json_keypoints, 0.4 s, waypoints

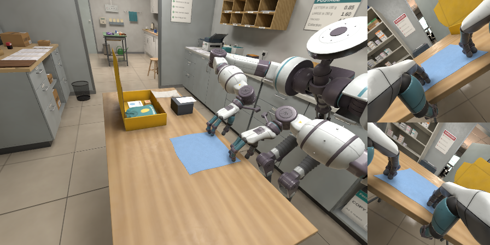R 667 -90 10, 24 1 -97, 97 4 24, 65, tips 22 16 153, 30 99 155, 6 103 155. L 671 102 9, 24 -1 -97, -97 3 -24, 72, tips 22 -11 153, 30 -100 155, 6 -105 154. Base. Camera 1178 534 525, -37 -77 -52, -92 39 7
{"right": {"points": [638.2, -91.8, 126.7, 625.8, -92.1, 0.1, 707.8, -88.9, 20.2], "thumb": [21.7, 16.1, 153.3], "index": [29.7, 98.9, 154.9], "middle": [5.8, 103.2, 154.7]}, "left": {"points": [642.5, 103.3, 125.4, 627.0, 103.8, -2.1, 715.9, 100.9, 20.0], "thumb": [21.6, -10.7, 153.1], "index": [29.8, -100.5, 154.5], "middle": [6.2, -104.9, 153.9]}, "base": [0.0, 0.0, 0.000]}

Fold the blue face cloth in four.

{"right": {"points": [626.1, -92.2, 120.2, 629.4, -92.1, -5.3, 699.0, -89.9, 18.1], "thumb": [21.7, 21.5, 153.3], "index": [29.7, 94.5, 154.9], "middle": [5.9, 95.9, 154.7]}, "left": {"points": [630.8, 103.8, 118.7, 627.7, 103.4, -8.8, 709.6, 101.3, 18.4], "thumb": [21.8, -10.5, 153.1], "index": [29.8, -95.6, 154.6], "middle": [6.2, -98.5, 154.0]}, "base": [0.2, 0.0, 0.000]}
